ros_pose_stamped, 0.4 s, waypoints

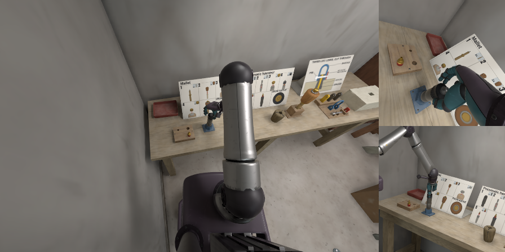R 598 13 159, 1 0 -100, 62 78 1, 49, tips 16 15 125, 24 78 126, 6 78 125, -10 40 66, -21 39 60. Camera 12 154 946, 53 0 -84, 1 -100 0
pose: {position: {x: 0.5976, y: 0.0132, z: 0.1590}, orientation: {x: 0.330, y: 0.944, z: 0.001, w: 0.007}}
gripper: {position: 0.0486}
thumb: {thumb_x: 0.0159, thumb_y: 0.0147, thumb_z: 0.1245}
index: {index_x: 0.0239, index_y: 0.0783, index_z: 0.1258}
middle: {middle_x: 0.0061, middle_y: 0.0783, middle_z: 0.1251}
ring: {ring_x: -0.0096, ring_y: 0.0402, ring_z: 0.0661}
little: {little_x: -0.0209, little_y: 0.0394, little_z: 0.0598}

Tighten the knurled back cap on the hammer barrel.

pose: {position: {x: 0.5935, y: 0.0097, z: 0.1576}, orientation: {x: -0.177, y: 0.984, z: 0.001, w: 0.000}}
gripper: {position: 0.0466}
thumb: {thumb_x: 0.0148, thumb_y: 0.0163, thumb_z: 0.1245}
index: {index_x: 0.0243, index_y: 0.0786, index_z: 0.1258}
middle: {middle_x: 0.0061, middle_y: 0.0775, middle_z: 0.1251}
little: {little_x: -0.0216, little_y: 0.0394, little_z: 0.0593}
